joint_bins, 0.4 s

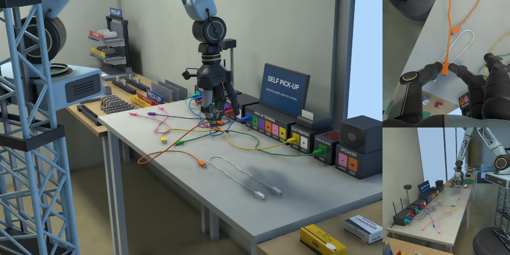R joints 52 31 5 129 -18 19 -36, 394 -381 189, -1 -7 -100, 99 10 -1, 12, tips 0 -21 175, 30 95 176, 0 15 177, -30 95 176. Torso joints 634. Base. Camera -932 -1194 705, 78 53 -33, 55 -83 -4

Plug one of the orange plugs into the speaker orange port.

167 141 156 83 115 162 51 0 128 128 128 128 128 128 128 128 128 128 128 128 128 128 128 128
